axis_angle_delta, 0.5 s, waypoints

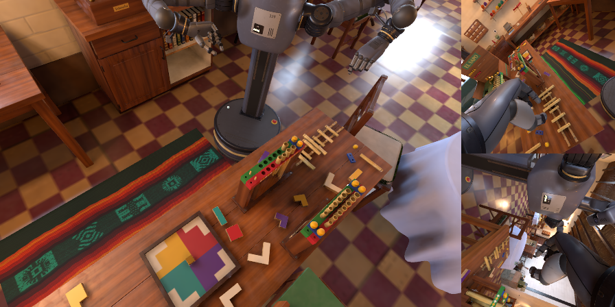R 420 -122 1122, 31 84 -44, -93 35 2, 14, tips 15 27 124, 15 67 125, 6 43 74, -10 40 66, -21 39 60. L 288 419 1115, 0 0 -100, -82 57 0, 13, tips 15 -27 124, 15 -66 125, 7 -44 74, -10 -40 66, -21 -39 59. Base. Camera 1237 173 1730, -52 -12 -84, -33 94 8

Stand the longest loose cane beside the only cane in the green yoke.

right position: 0.1 0.0 0.0; gripper: 1.4; thumb: 0.0 0.0 0.0; index: 0.0 0.0 0.0; middle: 0.0 0.0 0.0; ring: 0.0 0.0 0.0; little: 0.0 -0.1 -0.1
left position: 14.1 0.1 -14.0; rotation: -0.83 0.53 0.15 12.3; gripper: 1.9; thumb: 0.0 0.3 0.0; index: -0.1 -0.4 0.0; middle: 0.0 0.0 0.0; ring: 0.0 0.0 0.0; little: 0.0 0.0 -0.1
base: 0.0 0.0 0.0
